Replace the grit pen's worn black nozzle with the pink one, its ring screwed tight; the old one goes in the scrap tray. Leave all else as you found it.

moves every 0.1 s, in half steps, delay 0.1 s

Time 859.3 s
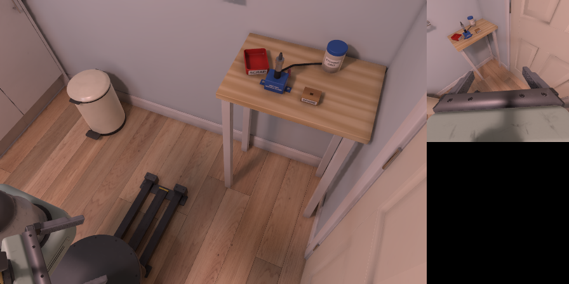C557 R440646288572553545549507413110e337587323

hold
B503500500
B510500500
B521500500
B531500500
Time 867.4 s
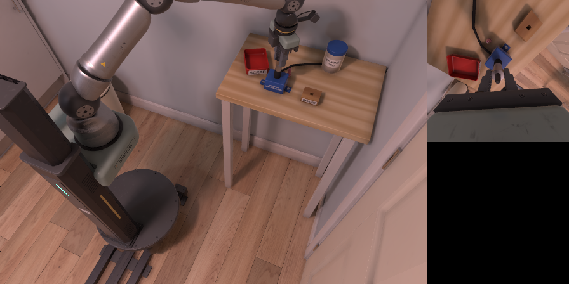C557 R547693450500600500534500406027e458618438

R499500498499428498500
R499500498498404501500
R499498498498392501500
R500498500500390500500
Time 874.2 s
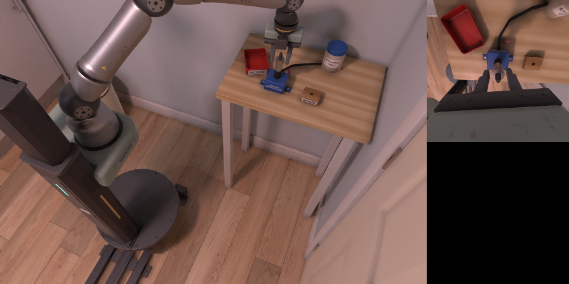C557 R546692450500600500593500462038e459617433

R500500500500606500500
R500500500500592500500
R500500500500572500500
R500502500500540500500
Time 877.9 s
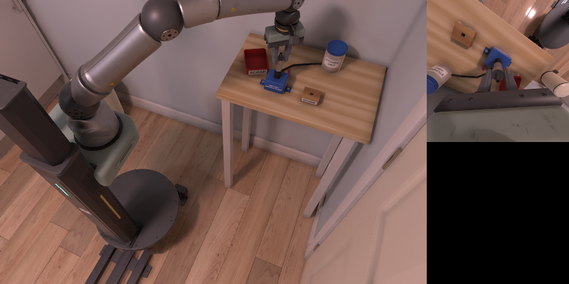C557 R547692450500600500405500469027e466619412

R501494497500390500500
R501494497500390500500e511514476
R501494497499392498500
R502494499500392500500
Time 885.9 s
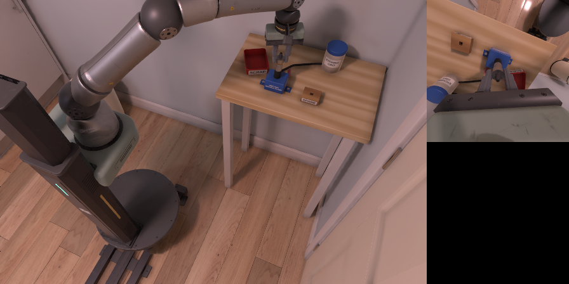C557 R547691450500600500401500489027e465618413

R500496500500392500500
R500496500500390500500
R500496500500390500500
R500496500500392500500e509510474
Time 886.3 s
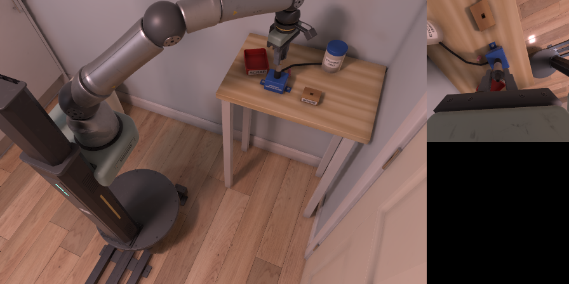C557 R547691450500600500433500425027e467620409

R500496500500392500500
R500496500500394500500
R500496500500408500500
R500496500500428500500
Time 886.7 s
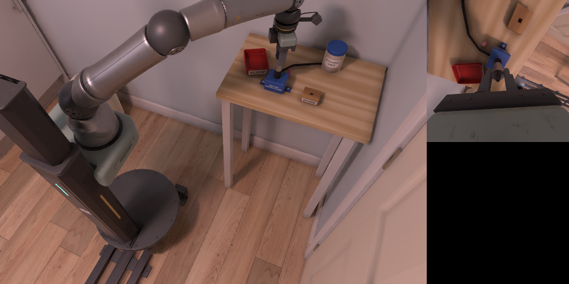C557 R547691450500600500518500402027e469622405

R500500500500460500500
R500502500500486500500
R498500501
hold
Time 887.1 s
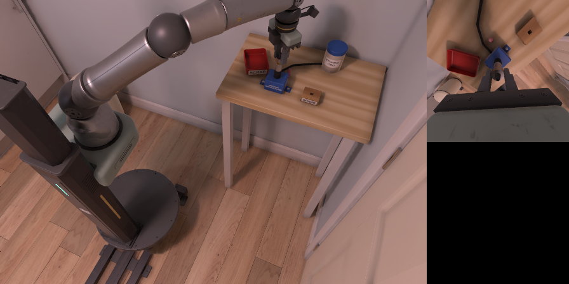C557 R547690450500600500543500410027e470623403

R500496500
R500482500
R500462500
R498444501
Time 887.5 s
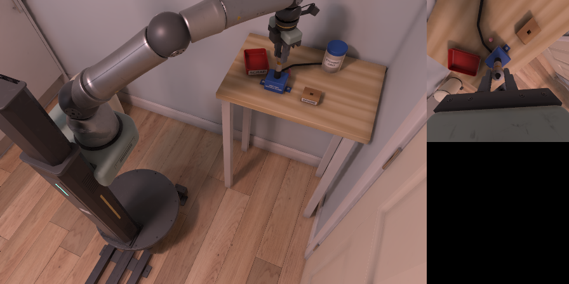C557 R547687450500600500543500410027e469623403

R494438501500502500500
R470456496500504500500
R446488491500506500500
R436528488500508500500e460460463
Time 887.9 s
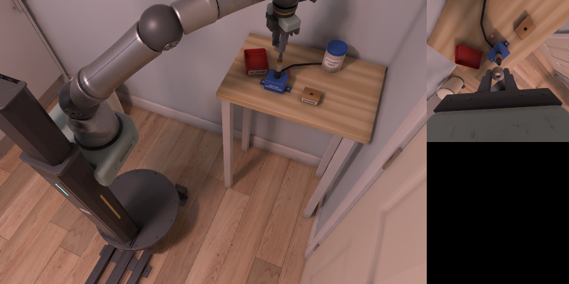C557 R542677449501600500541500409027e465618404

R437564490501508502500
R441580490501508502500
R444582492500508500500
R449586492500510500500
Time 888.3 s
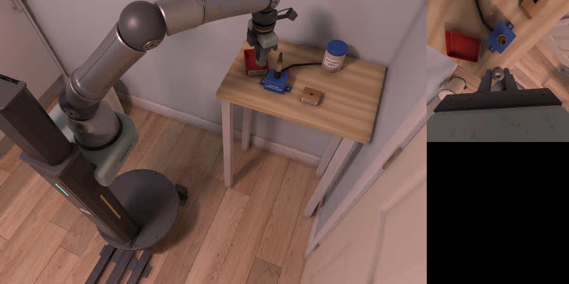C557 R528691447500600500536500407027e458611396

R452588490500510500500
R456586493500508500500
R461582495500506500500
R472568497501504502500
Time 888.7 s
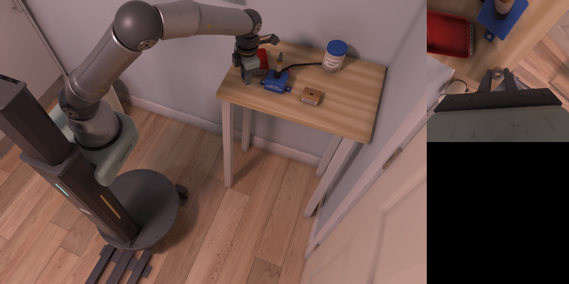C557 R518711445500600500529500404027e456609395

R483552496
R493536499500502500500
R498522501
R502510499
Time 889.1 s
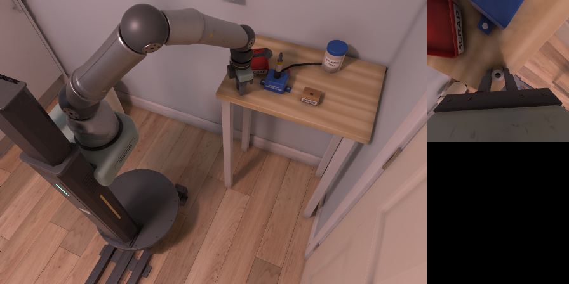C557 R515721445500600500527500404027e458612395

hold
hold
R502504499500500500510
R502504499500500500509
hold
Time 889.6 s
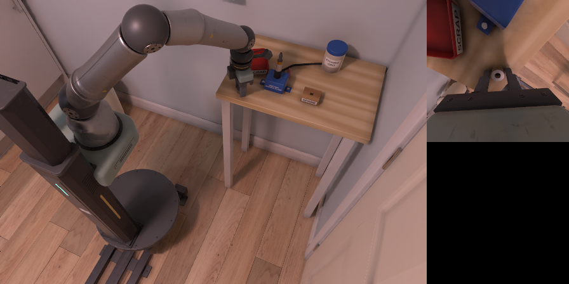C557 R515722445500600500527500404037e459612395

hold
R500490500
R501472502501500497500
R510450502502500490500
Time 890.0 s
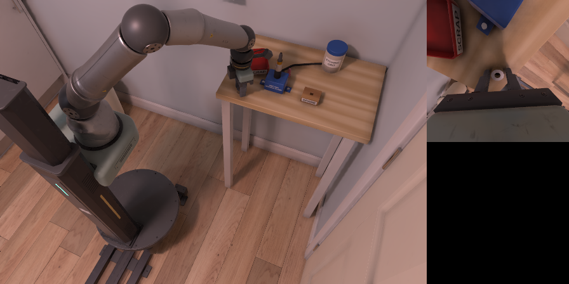C557 R515720445500600500527500404036e459612395

R520430502506500478500
R530422504509500470500
R537426506508500468500
R546432506508500468500
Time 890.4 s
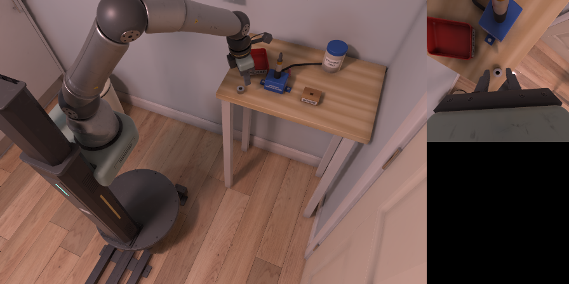C557 R520705445518598505527500404036e449604395

R549436507510500467500
R553442507510498467500
R559446510510498467500
R566454511510500467500
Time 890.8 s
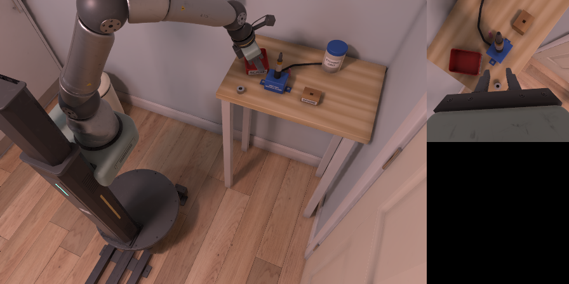C557 R531691447541590512528500404036e440598396

R573470512508500468500e509504511
R568490512508500473500
R548510510505500482500
R527514506502500490500
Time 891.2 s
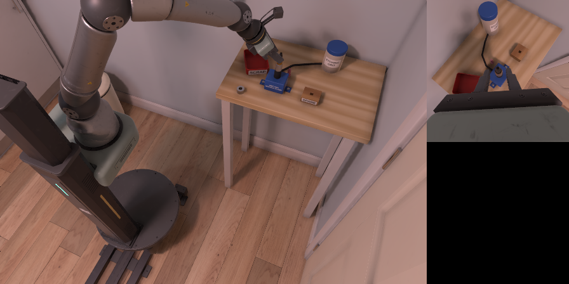C557 R545686449558580517528500404036e441598398

R510508502502500495500
hold
hold
hold
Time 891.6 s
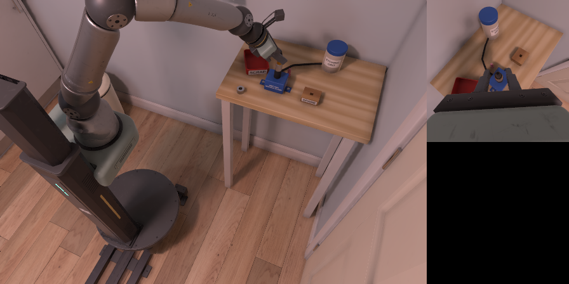C557 R548688450562576518528500404036e443599400

hold
R500500500500500500464
hold
hold
hold
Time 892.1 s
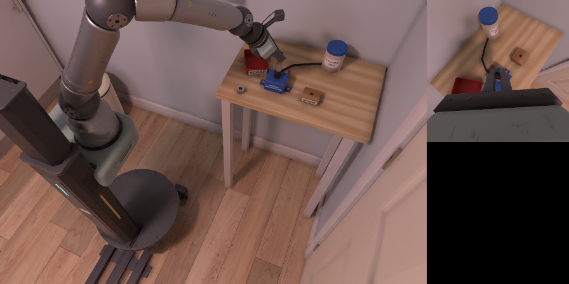C557 R548688450562576518528500404011e443599400

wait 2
R500494500
R500482500
R500470500
R500460500
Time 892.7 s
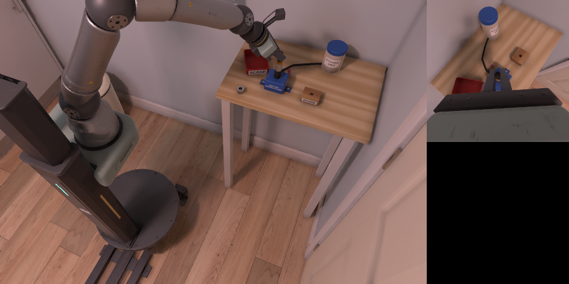C557 R548687450561577518528500404011e443599400

R493474509
R483498527500496500500
R473520549498492501500
R464540563498490501500
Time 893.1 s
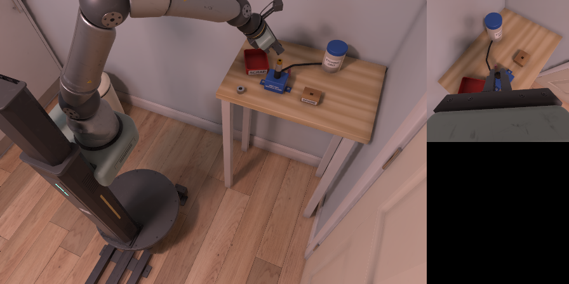C557 R546683454562576519530500405011e441598400

R458552570500486500500
R457558571500484500500
R461562567500486500500
R465566561500486500500
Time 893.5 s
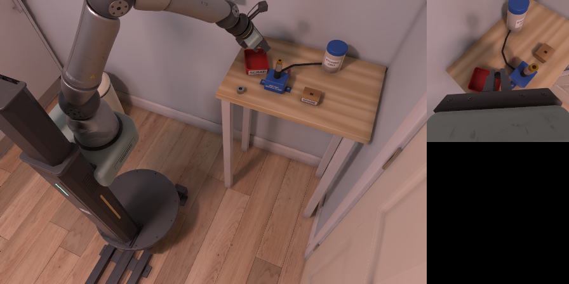C557 R538693468560577524538500408011e442598409

R472560545500488500500
R485546526
R492528512500498500500
R497512503
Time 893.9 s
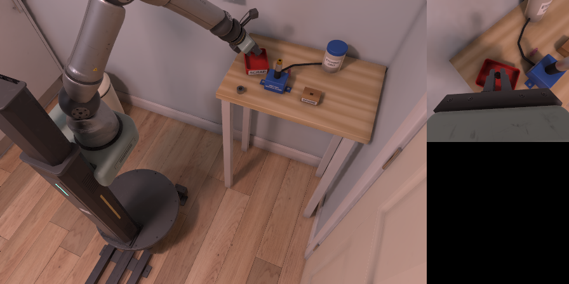C557 R532706478557577529546499411011e443600422

hold
hold
hold
R500512500
R500524500e513510505
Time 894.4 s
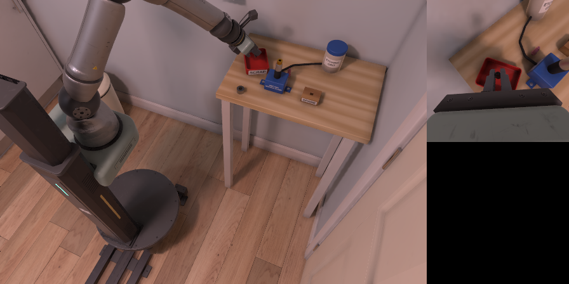C557 R532707478557577529546500411011e442601425

R499530503e534516472
R503528497502500499500e538518462
R500524500e532516473
R501518502e521512482
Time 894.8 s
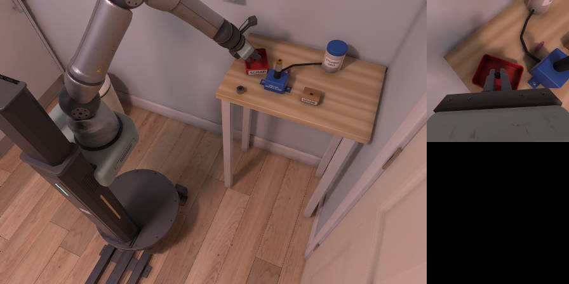C557 R532713478557576529546500411011e448604422

R500510500e513508490
R500504500
hold
hold
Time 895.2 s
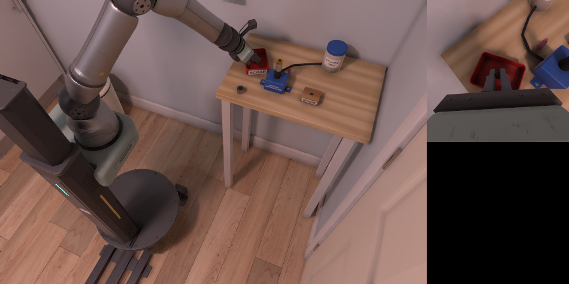C557 R532715478557576530546500411011e451605420

R500500500500500500512
hold
hold
R500486500
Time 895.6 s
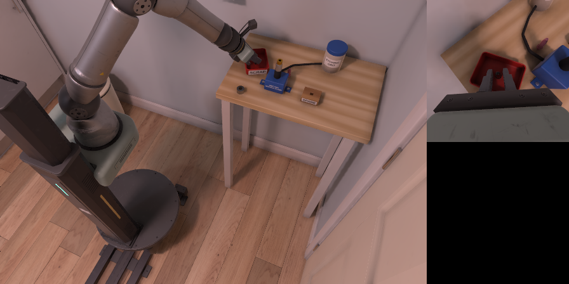C557 R532716478557576530546500411023e451606420

R500468500
R502456499500506500500e467480514
R505458496499516503500e484488487
R506464493499520507500e495492478
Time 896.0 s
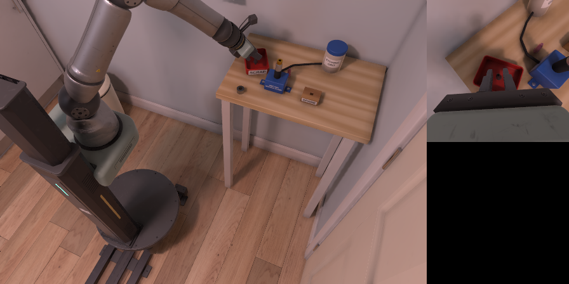C557 R532710478558576529545500410023e446602422

R509466492499524507500e495494489
R515464489498530505500e496496500
R521470484498534505500e500502504
R529478481500534504500
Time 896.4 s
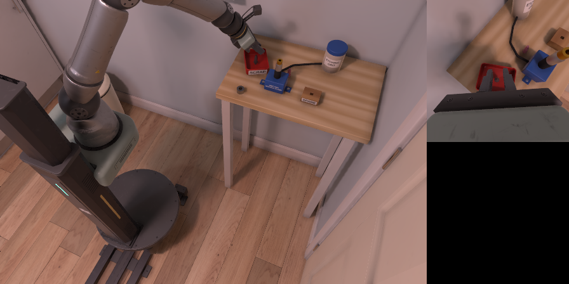C557 R534702476559579517527500404023e445601420

R532488479499534503500
R532494479498536501500
R532500479498536501500
R534502479497534499500
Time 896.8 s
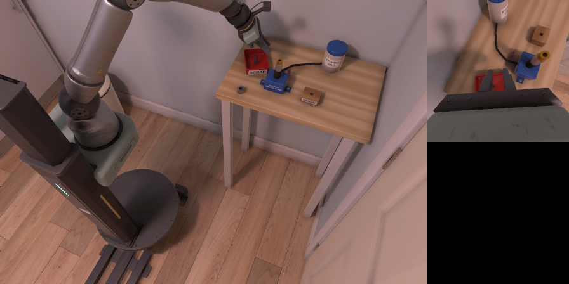C557 R541698472559581500500500400023e447604423

R532506479499534498500
R532510479498534496500
R532512479498534496500
R532516479498534494500
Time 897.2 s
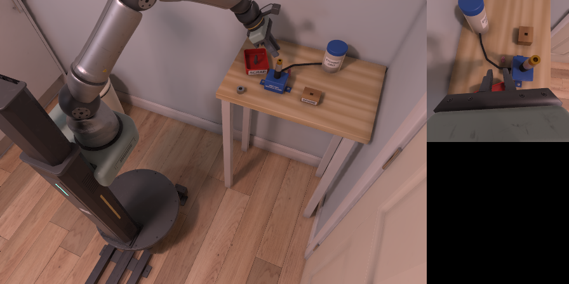C557 R548699467558580483474499404023e452609428

R534518477497534493500
R534522479497532493500
R530524483498528494500
R522524486498524494500
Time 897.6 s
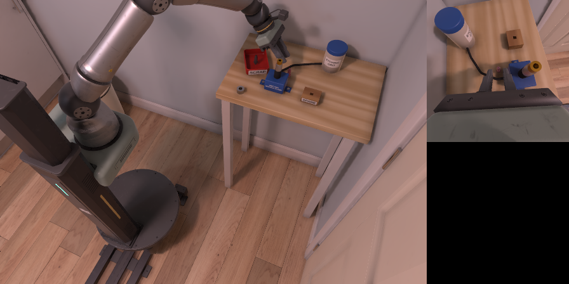C557 R556704462555577467450499414023e458617435

R513516490498514494500
R506506498
hold
R500500500
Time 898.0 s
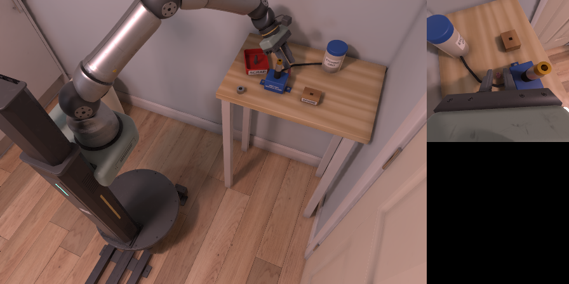C557 R559707460553575460440500420023e461622438

hold
hold
R504512498
R507524495
R507532495
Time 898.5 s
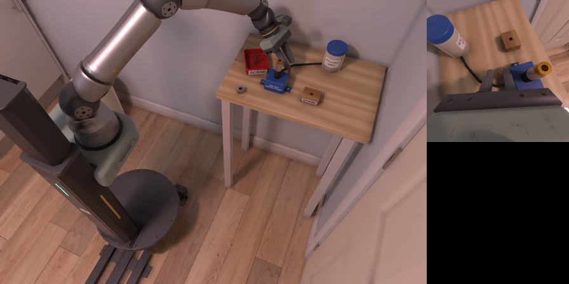C557 R559708460553575460440500420023e462623438

R505532496
R504530498
R504524498
R502514499
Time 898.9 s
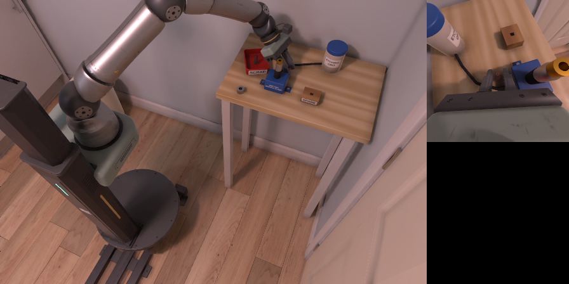C557 R561715459553575460440500420023e464626439

hold
hold
R500500500501502502477
hold
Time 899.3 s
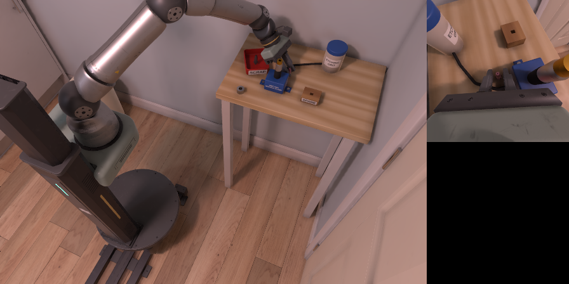C557 R561717459553575460440500420023e464627440

R500500500500500500500
hold
R500498500
R500484500
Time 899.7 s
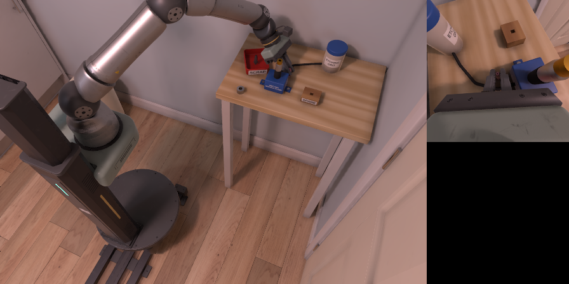C557 R561717459552575460440500420010e465627440

R500468500500496500500e495482483
R497454499501486502500
R497448497502474506500
R492446497504466505500
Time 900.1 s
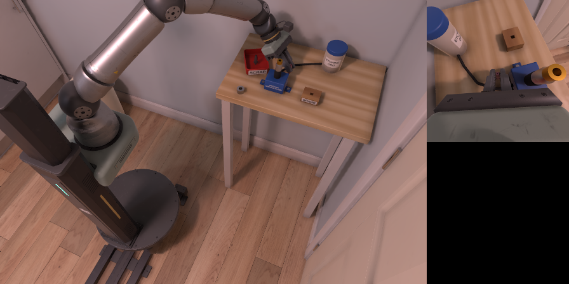C557 R561710459554576463444499417010e463623436

R491450493504464505500
R488454492502464504500
R488458492501464502500
R485460491501464502500
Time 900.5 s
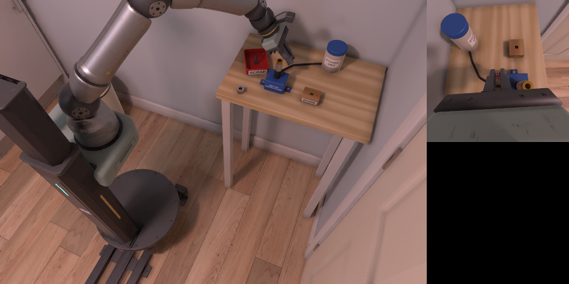C557 R559699458559578480468500405010e457612426

R484460487503464501500
R483462486502462499500
R481462486501462497500
R478460484500464496500
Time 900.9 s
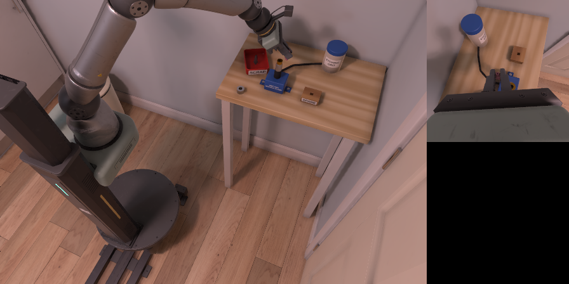C557 R555690455562578498496501400010e449604415

R473464479500466496500
R476482480500470496500
R482502484500478496500
R490506491501488497500
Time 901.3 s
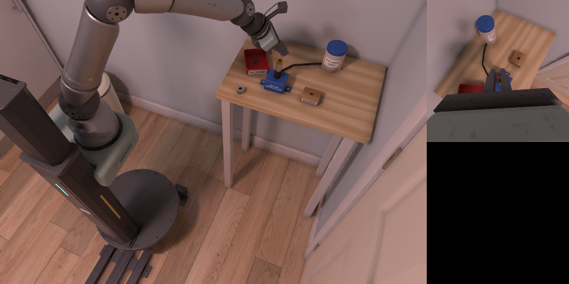C557 R550683451563576514522500402010e442598404

R497502497
hold
hold
hold
R500504500
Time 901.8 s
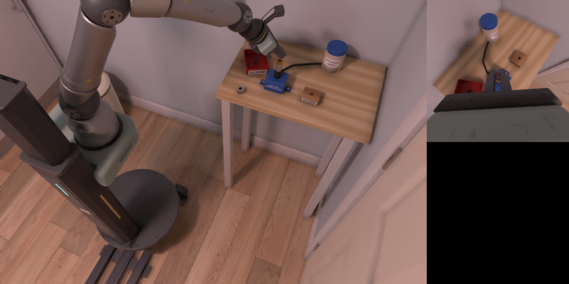C557 R548684450563575518527500404010e441598401

R499506498
R499510498
R500510500
R501510502
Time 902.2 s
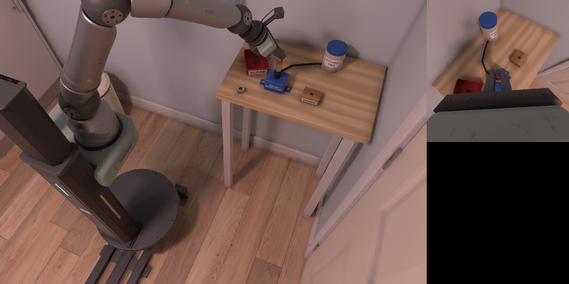C557 R548686450564575518527500404010e441598402

R500512500
hold
hold
hold
R500514500
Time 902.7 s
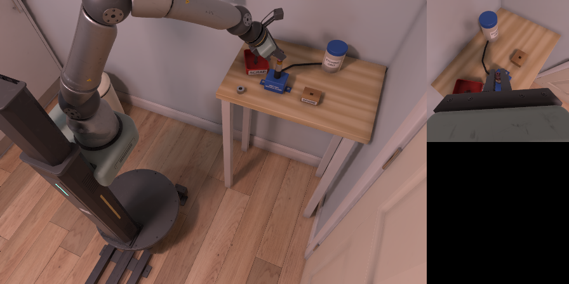C557 R548687450564575518527500404010e441598403

R500522500
R500526500
R499526498
R499524498
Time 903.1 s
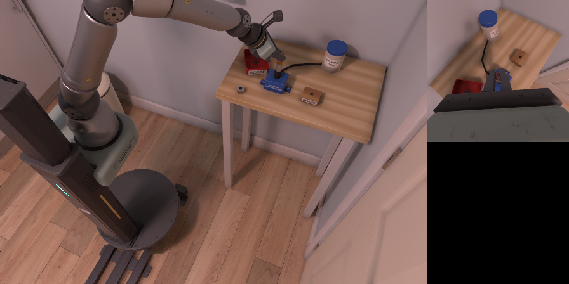C557 R548688450564574518527500404010e442598404

R499522498
R499514498
R499506498
R499504498
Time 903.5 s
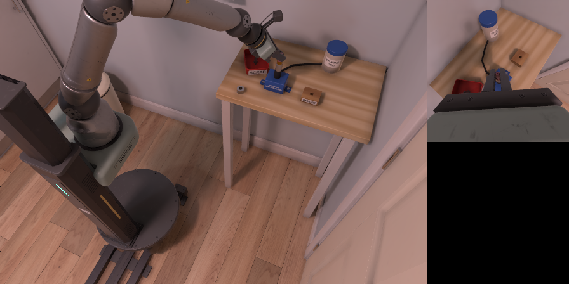C557 R548688450564574518527500404010e441598404

hold
hold
R499504498499500503532
hold
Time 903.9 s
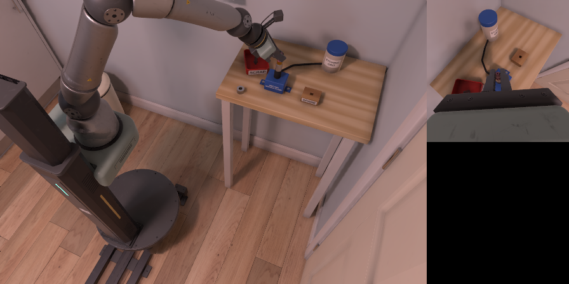C557 R548688450564575518527500404011e442598403

R500502500
hold
R488500498499500503500
R469498494497500512500
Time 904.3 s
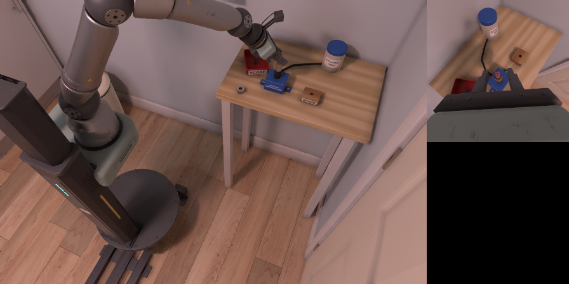C557 R548688450563576518527500404042e442599403

R450508491494500522500
R441530489491500530500
R438544492489498535500
R440548493490500537500
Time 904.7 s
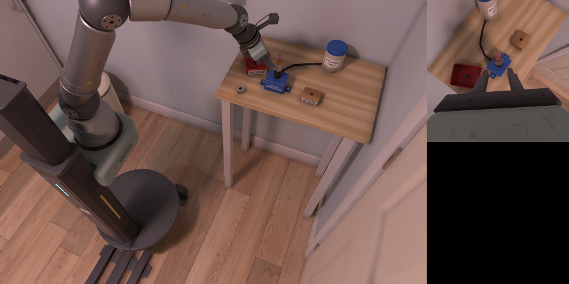C557 R537692448548587513527500404042e441598398

R444548492490500537500
R447548493490500537500
R449552492489500535500
R447556493489500535500
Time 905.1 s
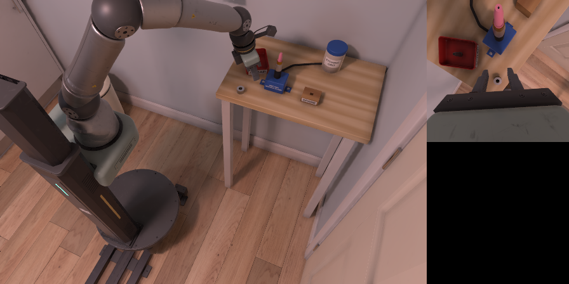C557 R524703446522597506527500404042e446602396

R453554492492500532500
R465546495495500524500
R478530499496500515500
R491514500
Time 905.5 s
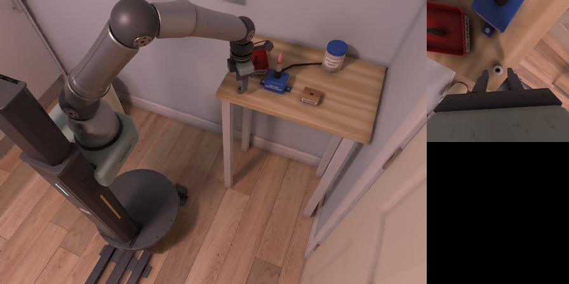C557 R515714445501600501527500404042e454608396

R499504498
hold
hold
R502512499
R502526499
